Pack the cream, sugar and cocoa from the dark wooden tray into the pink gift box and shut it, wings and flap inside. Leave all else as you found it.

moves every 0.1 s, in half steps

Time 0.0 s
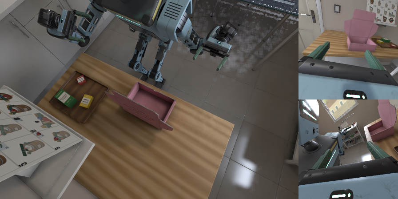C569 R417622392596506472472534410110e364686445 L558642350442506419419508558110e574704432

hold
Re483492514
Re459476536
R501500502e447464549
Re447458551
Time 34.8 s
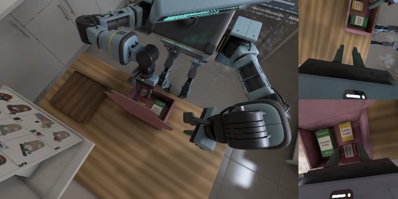C569 R482660320483593469412500547050e427612380 L528625272469594515547502588027e597624289

R499554498
R500560500
R500558500
R500544500
R502530499e497508499
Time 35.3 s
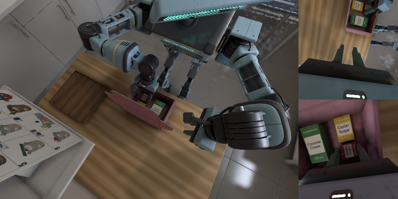C569 R482675320483593469412500548050e426619378 L528625272469594515547502589027e597624289

R500520500
R500514500
hold
hold
R500504500499500498513
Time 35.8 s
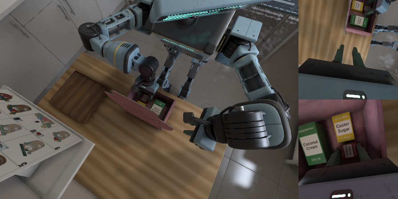C569 R482677320483593469412500548050e426620377 L528625272469594515547502588027e598624289

hold
R500504500500500500500
hold
R500496500
R500484500
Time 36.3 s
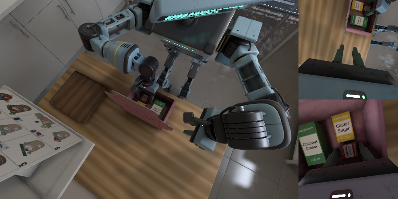C569 R482677320483593468412500548064e426620377 L528625272469594515547502588027e598624289

R500470500
R500446500
R498422501500498500497
R490410501500490500500
R477414501500480500495
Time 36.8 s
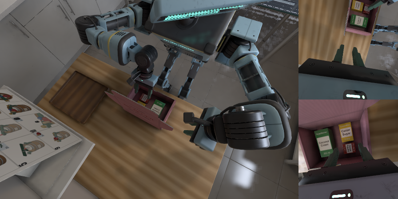C569 R482661320484593468411500545061e426613380 L528625272469594515547502588027e598624289

R467432502501470502500
R463448502501466502495
R461458502500464500500
R461462502500462500496e472500543
R461464504503462501500
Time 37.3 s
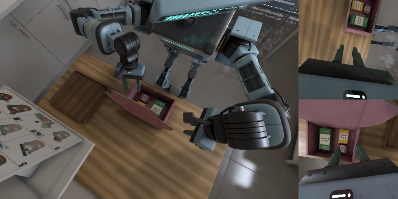C569 R471646321496593464401500511048e418611391 L528625272469594515547502588027e598624289

R461462504501462502496
R461462502500462500500
R461464502500462500495
R459462503501462502500
R459462505501462502496
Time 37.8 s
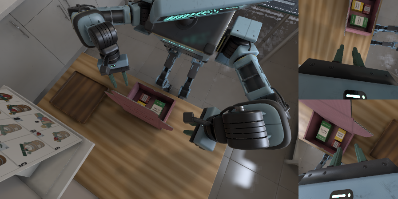C569 R460635322508593465403499475035e414612398 L528625272469594515547502588027e597624289

R461462504503462501500
R463466502503462501496
R464468499500462500500
R467472496500462500500 L498500501
R472480492501462502500 L489500499e497492503
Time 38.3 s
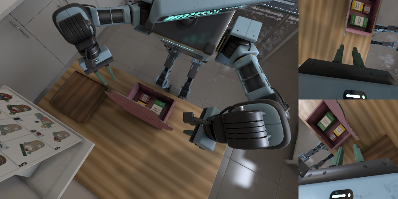C569 R451627322519594471416500446031e413613400 L528625272469594515547502588027e597624289

R477486487501462502497e505500490 L479502499e492484502
R482494478500462500500e512498477 L470504499e484480503
R488502470500462500500 L464504499502500499500e480480504
R492510469501464502500 L461506498e478476505
R496508470501470502500 L464506499e480476504
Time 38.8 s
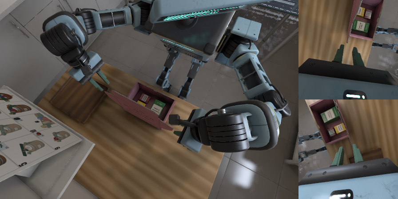C569 R446626315528594480443500418028e417613393 L519626271469594516547501588027e593619290

R497508478501478502500 L472510505e490486503
R498506486500486500500 L481512506500500500500e494492502
L489506506
hold
hold
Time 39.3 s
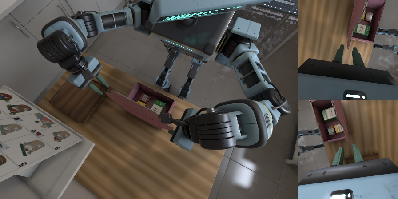C569 R446627312530594483450500413028e419613388 L515628272469594515547501588027e592617290

hold
R499500498 L499500498
R498500494 L497500497 B498500500
R495500491 L496500493 B496500500
R494500489 L494500489 B493500500
R491500486 L491500484 B490500500
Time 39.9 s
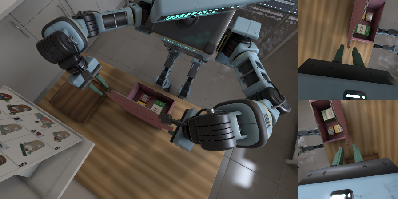C569 R446627312530594483450500413028e421613389 L515628272469594516547501588027e591617292

R489500480 L487500481 B488500500
R489498478 L487500479 B487500500
R486500477 L486500477 B486500500
R486500475 L486500475 B485500499
R486500477 L486500477 B486500499
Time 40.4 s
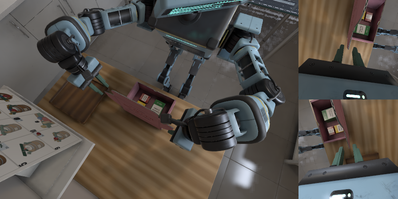C569 R446627312530594483450500414028e429612390 L515628273470594516547500588027e588615299

R489500480 L487500479 B488500500
R490500482 L488500483 B490500500
R492500484 L491502486 B492500500
R494500489 L495502491 B494500500
L496500495
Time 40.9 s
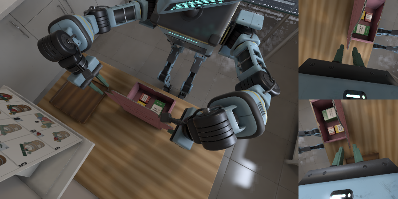C569 R446627313529594483450500414028e435611391 L515628273470594515547501588027e586614305

hold
hold
hold
hold
R502504499 L503502501500498500500
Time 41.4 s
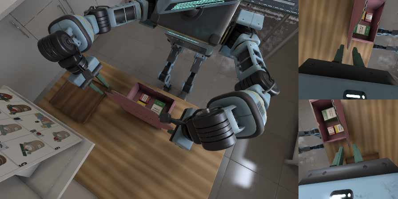C569 R446627313529594482450500414028e435611391 L515628273470594515547501588027e585614305

R503512497500498500500 L503508501500494500500
R505522496498496501500 L499516503500494500500
R506528494498498501497 L497522503501494502497
R508530493 L495526504500496500497
R511528494 L493526504
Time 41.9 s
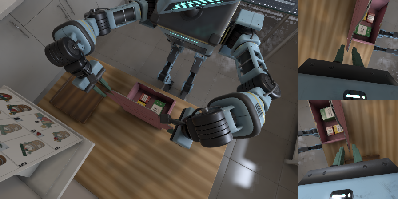C569 R448633312529594482451499413025e434614391 L514633274469594514543501590024e588617304

R507522496 L493522504500500500500
R503518497500500500475 L495516504501500502476
L496510501
R502504499 L498504501500500500500
hold
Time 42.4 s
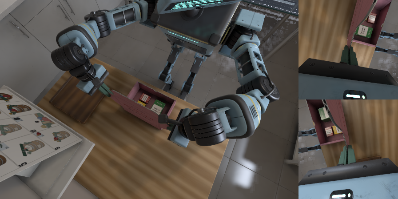C569 R449637311529594482451499413002e433616391 L513636274468594514543502590002e589619303

L500502500
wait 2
R502502499500504500505 L500502500499496498505
R503502501500510500500 L501502502499490498500
R506502504498518501500 L502502508499480498500
R507502508498528501500 L503502510502472499500
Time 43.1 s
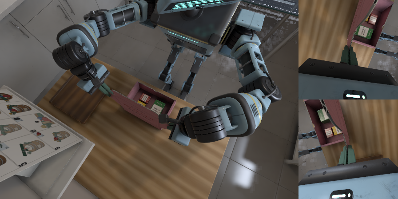C569 R449637311528594481446499416002e431617393 L513636275467594512538502592002e591620303

R509502510497534499500 L504502511502466499500
R511502509497536499500 L502504512500462500500
R511502509497538499500 L502504514500462500500
R513502508497538499500 L501504515500462500500
R513502508498538501500 L501504515500460500500
